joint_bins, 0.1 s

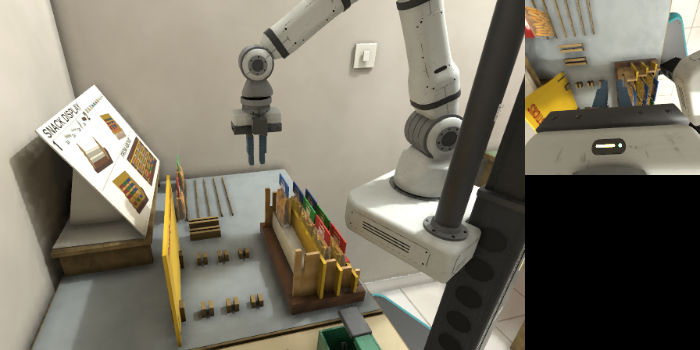R joints -60 16 112 1 52 85, 289 399 216, -1 0 -100, -42 -91 0, 16. Torso joints 495. Base. Camera -288 836 537, 70 -55 -45, -62 -79 0

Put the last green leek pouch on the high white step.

135 136 118 128 131 121 39 128 128 128 128
